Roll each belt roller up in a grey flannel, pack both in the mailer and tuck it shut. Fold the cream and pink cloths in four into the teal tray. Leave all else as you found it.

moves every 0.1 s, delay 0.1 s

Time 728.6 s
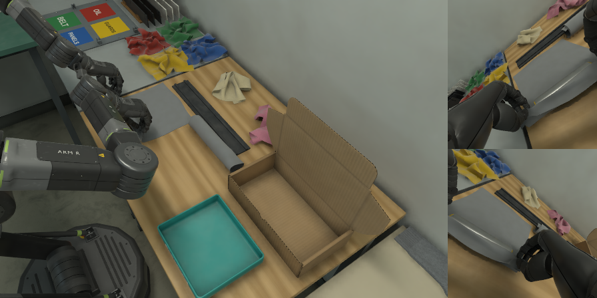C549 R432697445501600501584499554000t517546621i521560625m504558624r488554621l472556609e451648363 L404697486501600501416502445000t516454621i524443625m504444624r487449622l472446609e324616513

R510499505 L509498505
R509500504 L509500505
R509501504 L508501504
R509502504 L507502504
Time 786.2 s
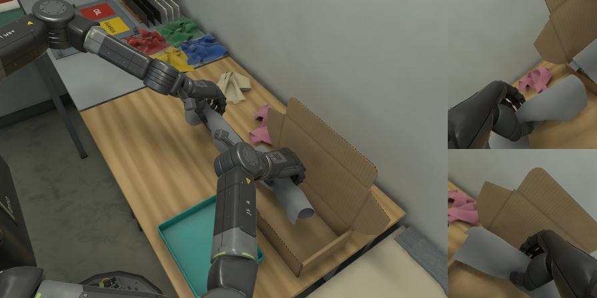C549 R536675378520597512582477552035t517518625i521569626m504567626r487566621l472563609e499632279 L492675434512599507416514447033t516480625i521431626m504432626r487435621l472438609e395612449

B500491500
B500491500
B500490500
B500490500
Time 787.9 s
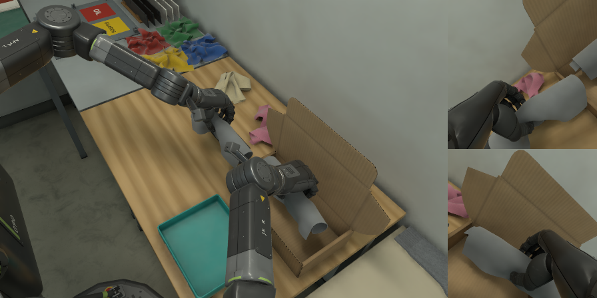C549 R542675370520597512582477552035t517518625i521569626m504567626r487566621l472563609e504632271 L498675425512599507416514447033t516480625i521431626m504432626r487435621l472438609e400612441

hold
hold
hold
hold
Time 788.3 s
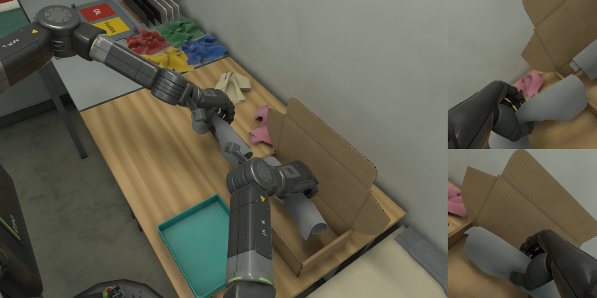C549 R542675370520597512582477552035t517518625i521569626m504567626r487566621l472563609e504632271 L498675425512599507416514447033t516480625i521431626m504432626r487435621l472438609e400612441

hold
hold
hold
hold
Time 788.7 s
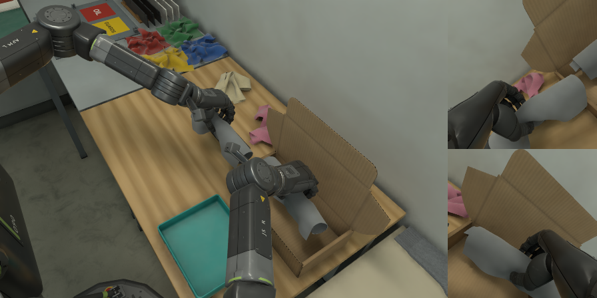C549 R542675370520597512582477552035t517518625i521569626m504567626r487566621l472563609e504632271 L498675425512599507416514447033t516480625i521431626m504432626r487435621l472438609e400612441

hold
hold
hold
hold
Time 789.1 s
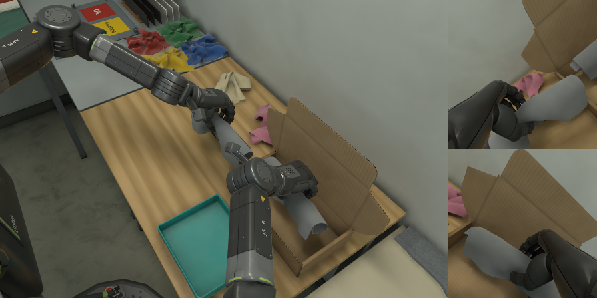C549 R542675370520597512582477552035t517518625i521569626m504567626r487566621l472563609e504632271 L498675425512599507416514447033t516480625i521431626m504432626r487435621l472438609e400612441

hold
hold
hold
hold
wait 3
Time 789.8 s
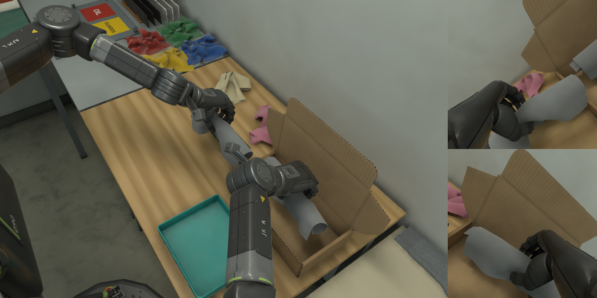C549 R542675370520597512582477552035t517518625i521569626m504567626r487566621l472563609e504632271 L498675425512599507416514447033t516480625i521431626m504432626r487435621l472438609e400612441

hold
hold
hold
hold
hold
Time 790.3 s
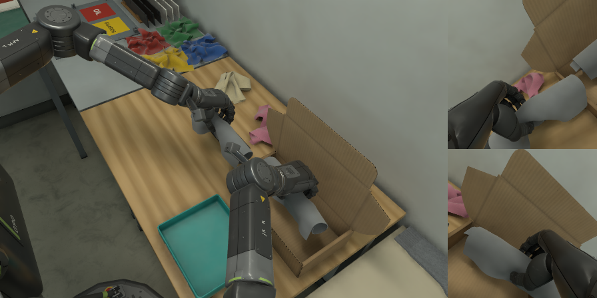C549 R542675370520597513582477552035t517518625i521569626m504567626r487566621l472563609e504632271 L498675425512599507416514447033t516480625i521431626m504432626r487435621l472438609e400612441

hold
hold
hold
hold
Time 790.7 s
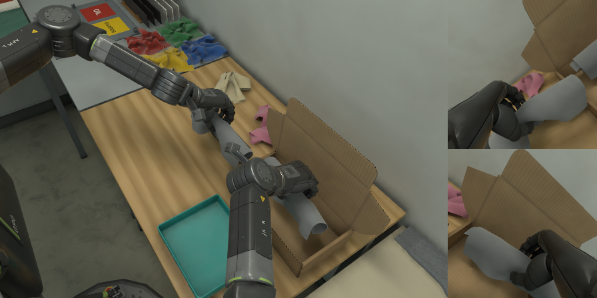C549 R542675370520597512582477552035t517518625i521569626m504567626r487566621l472563609e504632271 L498675425512599507416514447033t516480625i521431626m504432626r487435621l472438609e400612441

hold
hold
hold
hold
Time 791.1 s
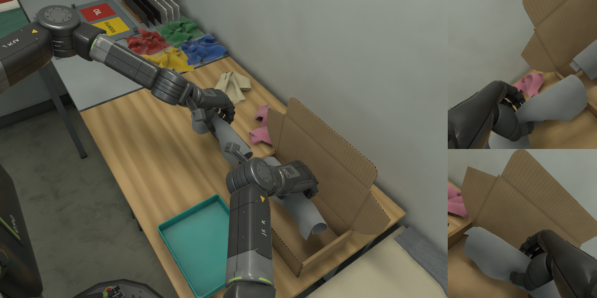C549 R542675370520597512582477552035t517518625i521569626m504567626r487566621l472563609e504632271 L498675425512599507416514447033t516480625i521431626m504432626r487435621l472438609e400612441

hold
hold
hold
hold
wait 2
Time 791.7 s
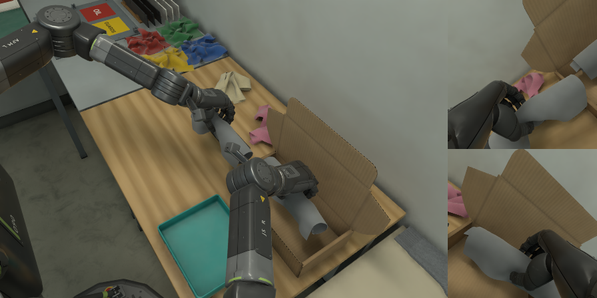C549 R542675370520597512582477552035t517518625i521569626m504567626r487566621l472563609e504632271 L498675425512599507416514447033t516480625i521431626m504432626r487435621l472438609e400612441

hold
hold
hold
hold
hold
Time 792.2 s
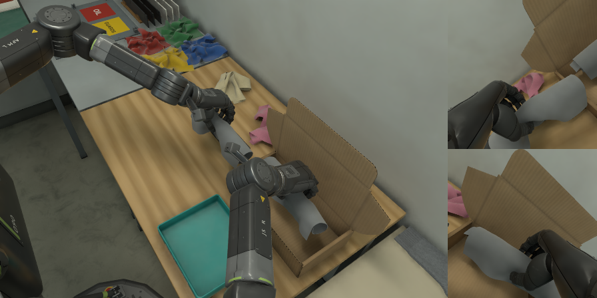C549 R542675370520597513582477552035t517518625i521569626m504567626r487566621l472563609e504632271 L498675425512599507416514447033t516480625i521431626m504432626r487435621l472438609e400612441

hold
hold
hold
hold
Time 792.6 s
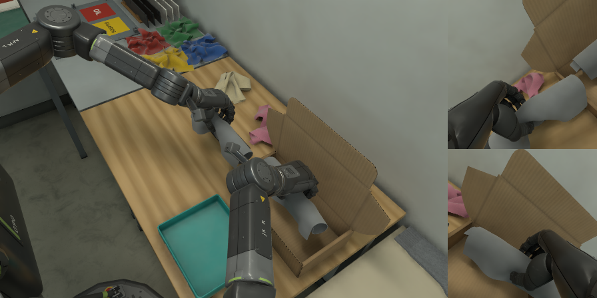C549 R542675370520597512582477552035t517518625i521569626m504567626r487566621l472563609e504632271 L498675425512599507416514447033t516480625i521431626m504432626r487435621l472438609e400612441

hold
hold
hold
hold
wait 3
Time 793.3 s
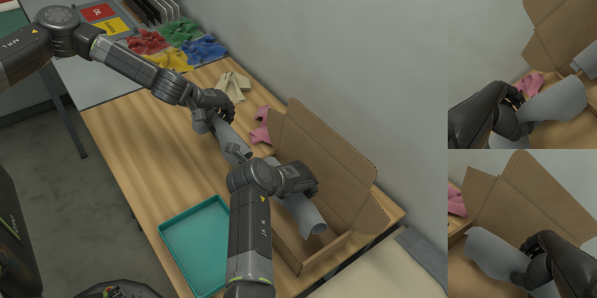C549 R542675370520597512582477552035t517518625i521569626m504567626r487566621l472563609e504632271 L498675425512599507416514447033t516480625i521431626m504432626r487435621l472438609e400612441

hold
hold
hold
hold
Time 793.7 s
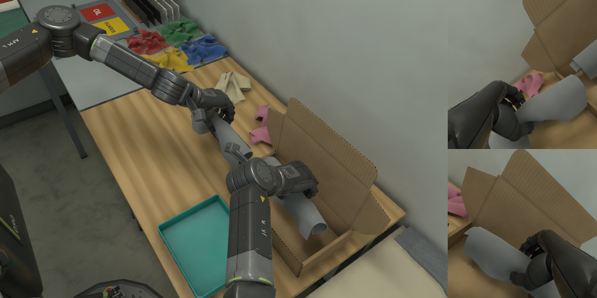C549 R542675370520597512582477552035t517518625i521569626m504567626r487566621l472563609e504632271 L498675425512599507416514447033t516480625i521431626m504432626r487435621l472438609e400612441

hold
hold
hold
hold
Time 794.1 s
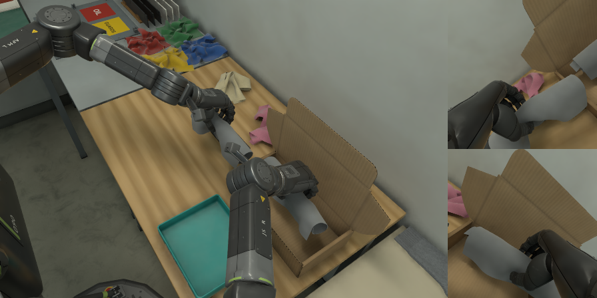C549 R542675370520597512582477552035t517518625i521569626m504567626r487566621l472563609e504632271 L498675425512599507416514447033t516480625i521431626m504432626r487435621l472438609e400612441

hold
hold
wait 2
R500500500501499500500
R502502501503498500500
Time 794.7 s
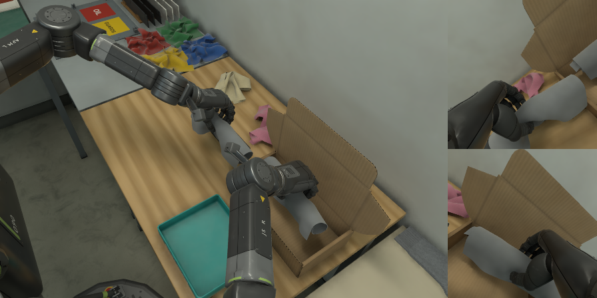C549 R542676370520597513582476552035t517518625i521569626m504567626r487566621l472563609e504632271 L498675425512599507416514447033t516480625i521431626m504432626r487435621l472438609e400612441

R504505501504497501500
R505507501505496501500
R505508502506495500500
R505508502507495500500
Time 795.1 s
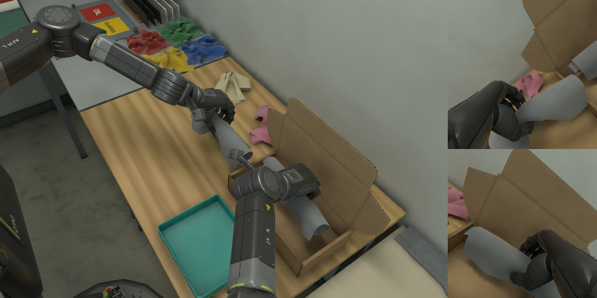C549 R544679371518596521579474555035t517518625i521569626m504567626r487566621l472563609e503634269 L498675425512599507416514447033t516480625i521431626m504432626r487435621l472438609e400612441

R506509502506495501500
R505510502505496501500
R505509502504497500500
R503510502503498500500
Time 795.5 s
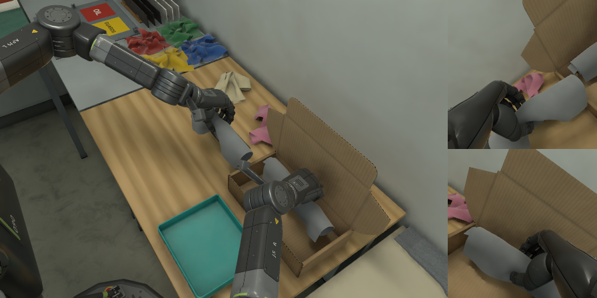C549 R547684373515595528576470558035t517518625i521569626m504567626r487566621l472563609e502637268 L498675425512599507416514447033t516480625i521431626m504432626r487435621l472438609e400612441

R503510502
R502511502
R502512502
R502513502
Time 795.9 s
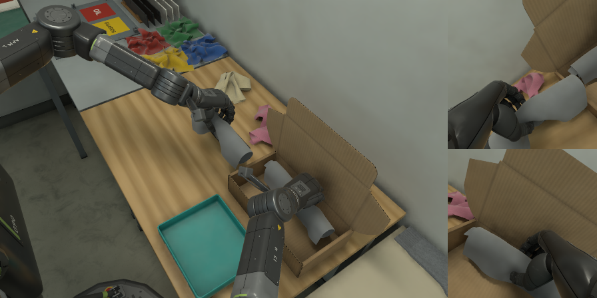C549 R549689374515594530576470558035t517518625i521569626m504567626r487566621l472563609e501640269 L498675425512599507416514447033t516480625i521431626m504432626r487435621l472438609e400612441

R501513501
R501511500
R501508500
R500505500
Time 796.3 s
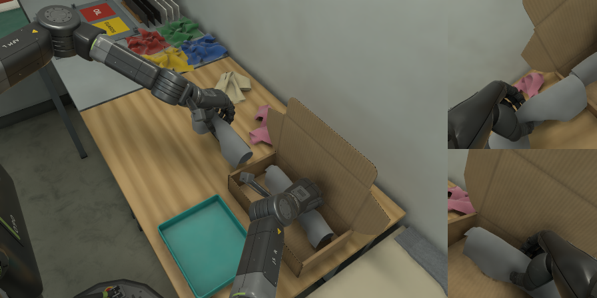C549 R550695374515594530576470558035t517518625i521569626m504567626r487566621l472563609e500643271 L498675425512599507416514447033t516480625i521431626m504432626r487435621l472438609e400612441

R499502500
hold
hold
hold
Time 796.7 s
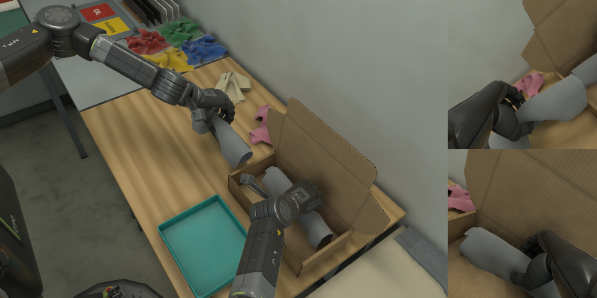C549 R550696374515594530576470558035t517518625i521569626m504567626r487566621l472563609e499643272 L498675425512599507416514447033t516480625i521431626m504432626r487435621l472438609e400612441

hold
hold
hold
hold
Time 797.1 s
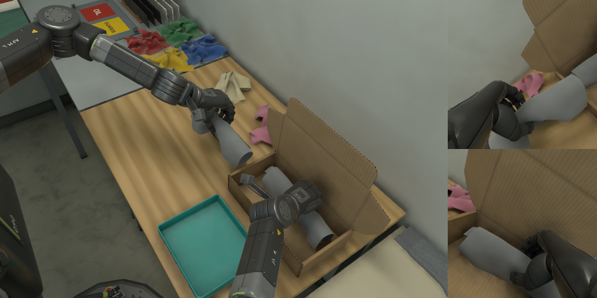C549 R550696374515594530576470558035t517518625i521569626m504567626r487566621l472563609e499643272 L498675425512599507416514447033t516480625i521431626m504432626r487435621l472438609e400612441

hold
hold
hold
hold
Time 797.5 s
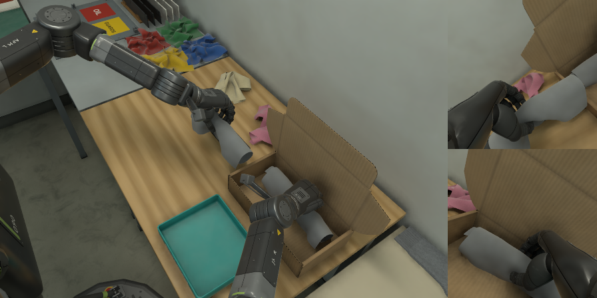C549 R550696374515594530576470558035t517518625i521569626m504567626r487566621l472563609e499643272 L498675425512599507416514447033t516480625i521431626m504432626r487435621l472438609e400612441

hold
hold
hold
hold
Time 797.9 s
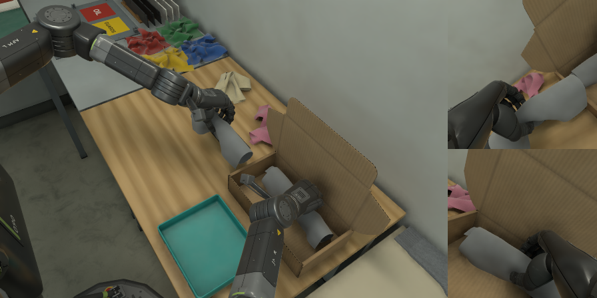C549 R550696374515594530576470558035t517518625i521569626m504567626r487566621l472563609e499643272 L498675425512599507416514447033t516480625i521431626m504432626r487435621l472438609e400612441

hold
hold
hold
hold
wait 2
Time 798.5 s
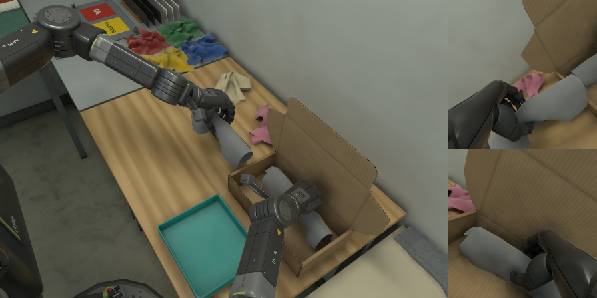C549 R550696374515594530576470558035t517518625i521569626m504567626r487566621l472563609e499643272 L498675425512599507416514447033t516480625i521431626m504432626r487435621l472438609e400612441

hold
hold
hold
hold
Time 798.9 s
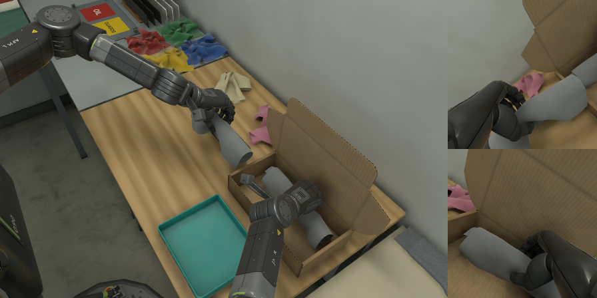C549 R550696374515594530576470558035t517518625i521569626m504567626r487566621l472563609e499643272 L498675425512599507416514447033t516480625i521431626m504432626r487435621l472438609e400612441

hold
hold
hold
hold
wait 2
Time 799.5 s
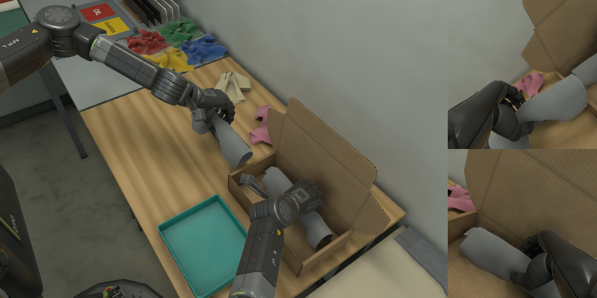C549 R550696374515594530576470558035t517518625i521569626m504567626r487566621l472563609e499643272 L498675425512599507416514447033t516480625i521431626m504432626r487435621l472438609e400612441

hold
hold
hold
hold
hold
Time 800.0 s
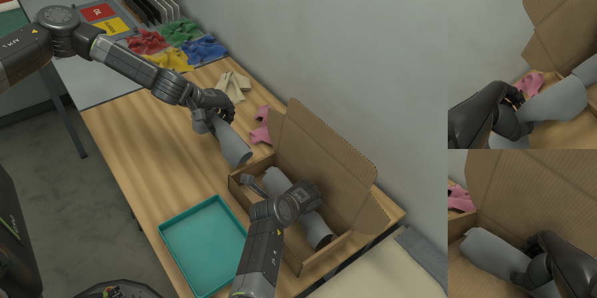C549 R550696374515594530576470558035t517518625i521569626m504567626r487566621l472563609e499643272 L498675425512599507416514447033t516480625i521431626m504432626r487435621l472438609e400612441

hold
hold
hold
hold
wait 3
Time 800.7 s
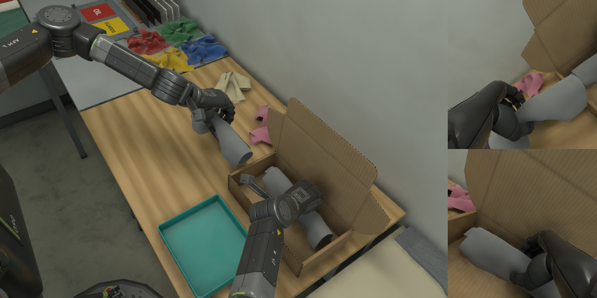C549 R550696374515594530576469558035t517518625i521569626m504567626r487566621l472563609e499643272 L498675425512599507416514447033t516480625i521431626m504432626r487435621l472438609e400612441

hold
hold
hold
hold
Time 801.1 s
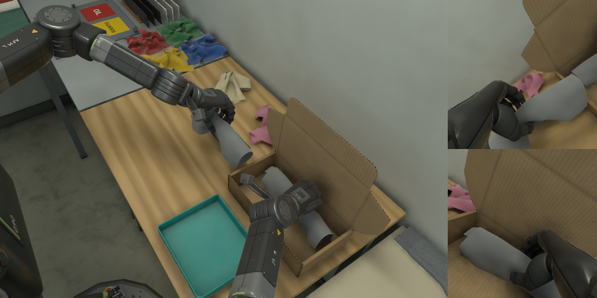C549 R550696374515594530576470558035t517518625i521569626m504567626r487566621l472563609e499643272 L498675425512599507416514447033t516480625i521431626m504432626r487435621l472438609e400612441

hold
hold
hold
hold
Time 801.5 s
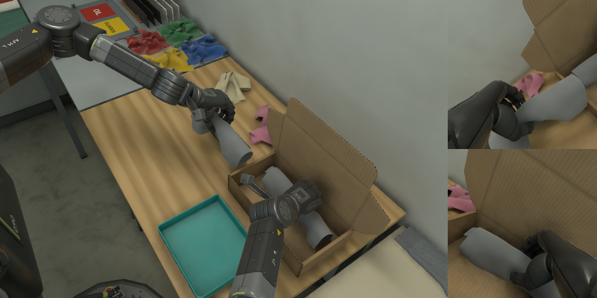C549 R550696374515594530576470558035t517518625i521569626m504567626r487566621l472563609e499643272 L498675425512599507416514447033t516480625i521431626m504432626r487435621l472438609e400612441

hold
hold
Rl500498500
hold
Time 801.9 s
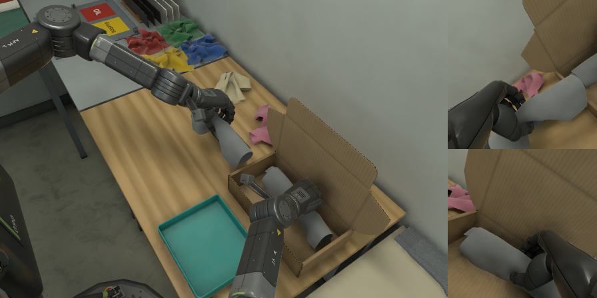C549 R550696374515594530576470558035t517518625i521569626m504567626r487566621l472563609e499643272 L498675425512599507416514447033t516480625i521431626m504432626r487435621l472438609e400612441

hold
hold
hold
hold
hold
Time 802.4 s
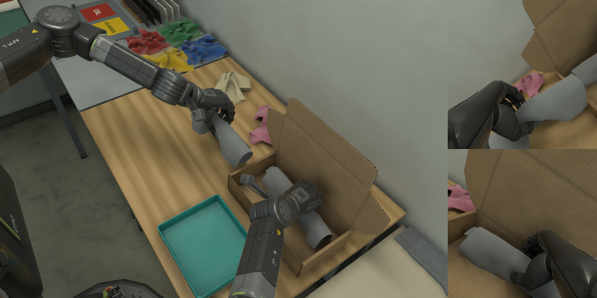C549 R550696374515594530576470558035t517518625i521569626m504567626r487566621l472562610e499643272 L498675425512599507416514447033t516480625i521431626m504432626r487435621l472438609e400612441

hold
hold
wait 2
Rt499525494
hold
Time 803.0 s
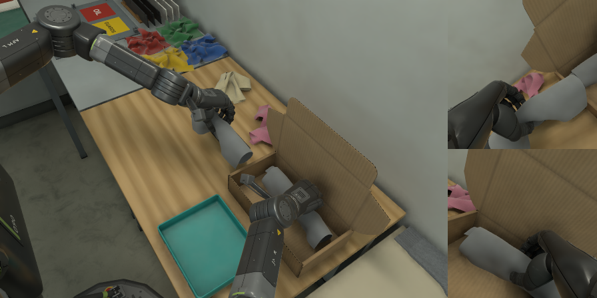C549 R550696374515594530576470558035t517518625i521569626m504567626r487566621l472562610e499643272 L498675425512599507416514447033t516480625i521431626m504432626r487435621l472438609e400612441

hold
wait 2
Rt500526494
R498499499
R498500499
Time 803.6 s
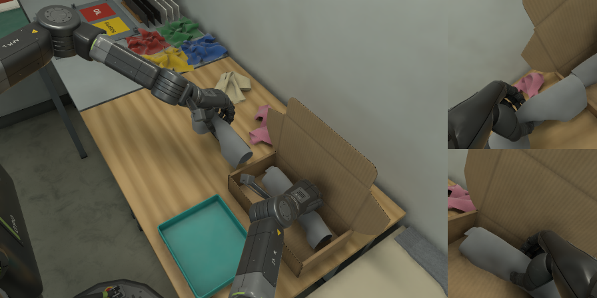C549 R550696374515594530576470558035t517518625i521569626m504567626r487565621l472562610e499643272 L498675425512599507416514447033t516480625i521431626m504432626r487435621l472438609e400612441

R497502499e501499502
R497502500
R497502499
R495502498
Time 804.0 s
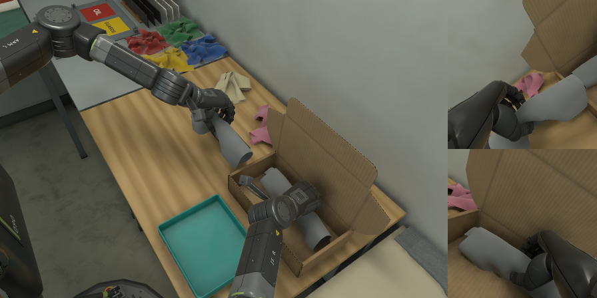C549 R549698374515594530576469558035t517518625i521569626m504567626r487565621l472562610e499644272 L498675425512599507416514447033t516480625i521431626m504432626r487435621l472438609e400612441

R494501497
R494500496
R494500496
R494500496
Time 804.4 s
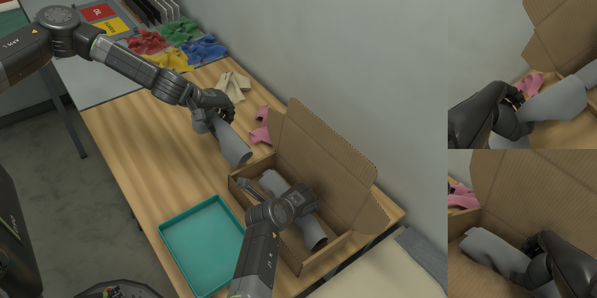C549 R547699373515594530576470558035t517518625i521569626m504567626r487565621l472562610e499645270 L498675425512599507416514447033t516480625i521431626m504432626r487435621l472438609e400612441

R494500497
R496500497
R497501498
R498502498
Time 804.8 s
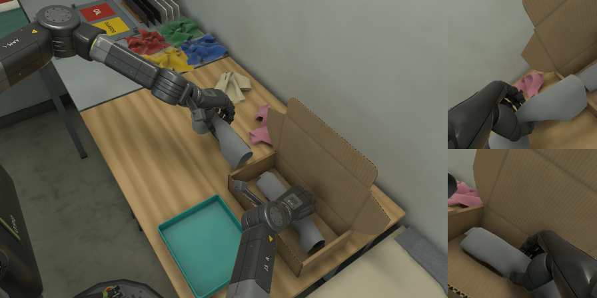C549 R546700372515594530576470558035t518518625i521569626m504567626r487565621l472562610e498646269 L498675425512599507416514447033t516480625i521431626m504432626r487435621l472438609e400612441

R498502499
R499502500
R499501500
hold
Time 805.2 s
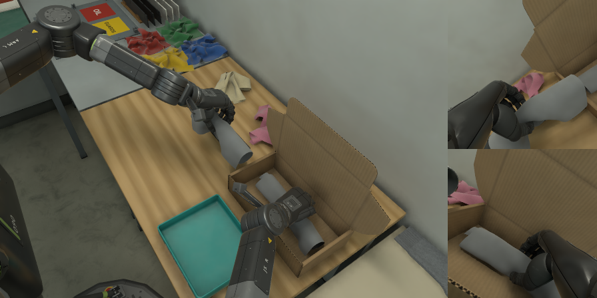C549 R546702372515594530576470558035t518518625i521569626m504567626r487565621l472562610e498647269 L498675425512599507416514447033t516480625i521431626m504432626r487435621l472438609e400612441

hold
hold
hold
R499499499
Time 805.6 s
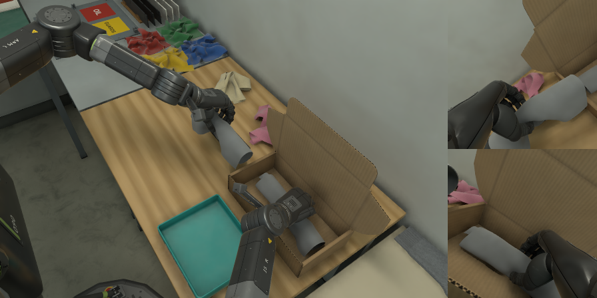C549 R546702372515594530576470558035t518518625i521569626m504567626r487565621l472562610e498647269 L498675425512599507416514447033t516480625i521431626m504432626r487435621l472438609e400612441

R499500499
R499501499
R499501500
R499501500
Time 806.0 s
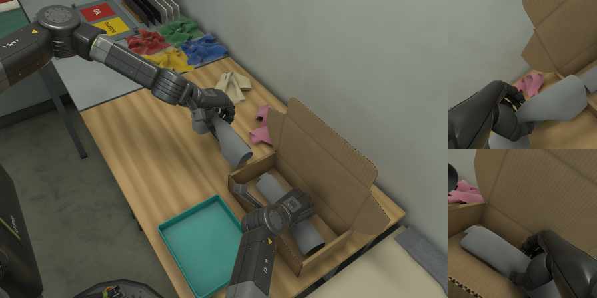C549 R546703372515594530576470558035t518518625i521569626m504567626r487565621l472562610e497647269 L498675425512599507416514447033t516480625i521431626m504432626r487435621l472438609e400612441

R499501500
R499501499
R499498499
hold
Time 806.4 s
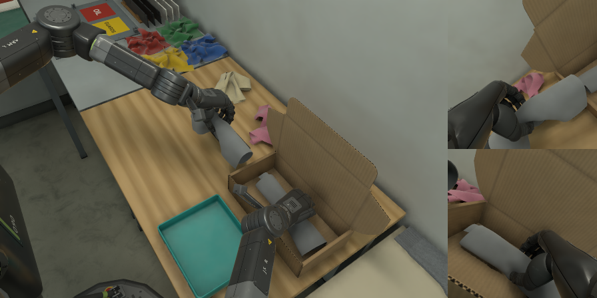C549 R546703372515594530576469558035t518518625i521569626m504567626r487565621l472562610e497647269 L498675425512599507416514447033t516480625i521431626m504432626r487435621l472438609e400612441

R499498500
hold
hold
hold
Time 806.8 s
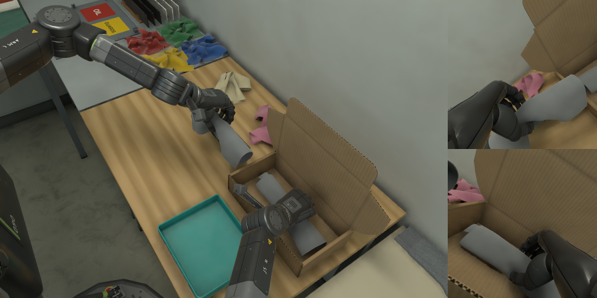C549 R546703372515594530576470558035t518518625i521569626m504567626r487565621l472562610e497647269 L498675425512599507416514447033t516480625i521431626m504432626r487435621l472438609e400612441

hold
hold
hold
hold
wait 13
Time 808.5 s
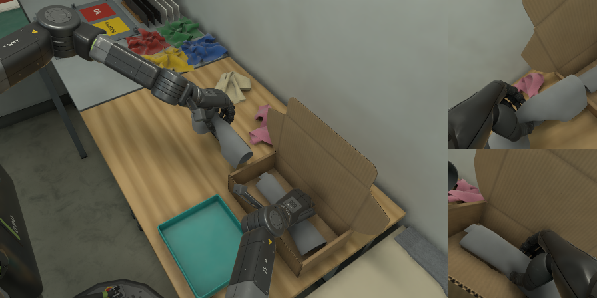C549 R546703372515594530576470558035t518518625i521569626m504567626r487565621l472562610e497647270 L498675425512599507416514447033t516480625i521431626m504432626r487435621l472438609e400612441

hold
hold
hold
hold
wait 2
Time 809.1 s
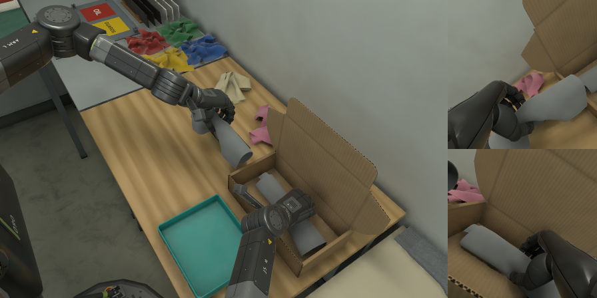C549 R546703372515594530576470558035t518518625i521569626m504567626r487565621l472562610e497647270 L498675425512599507416514447033t516480625i521431626m504432626r487435621l472438609e400612441

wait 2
R499499499t499524495i500487497r500499500l501500499
Rt498518497i500491498m500496499r501500500l500503500
Rt498509499i500498499m500501499r500504500l500508500
Rt498506499i500500499m500502499r500504500l500509500
Rt498505499i500502499m501504499r500506500l500509500
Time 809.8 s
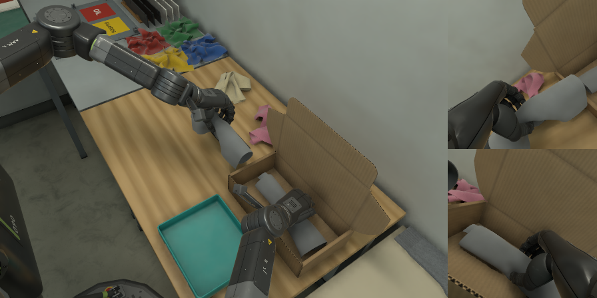C549 R546703372515594530576469558037t517518625i521570626m504569626r488568621l472567610e497647269 L498675425512599507416514447033t516480625i521431626m504432626r487435621l472438609e400612441

Rt498505499i500501499m501503499
R499499500t498506499r500502500l500503500
Rm500501500
Rt499503499i500501499m500502500r500502500l500503500
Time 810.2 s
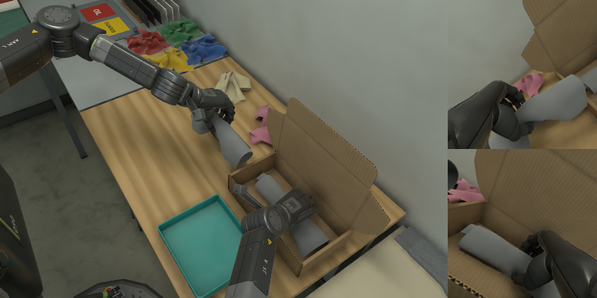C549 R546703372515594530576470558038t514520625i521573625m504573625r488572621l472574609e497647270 L498675425512599507416514447033t516480625i521431626m504432626r487435621l472438609e400612441

Rt500502499
Rt500499499i500503499m500503500r500504500l500504500
Ri500503500
R499497499500500499500m500501500r500501500
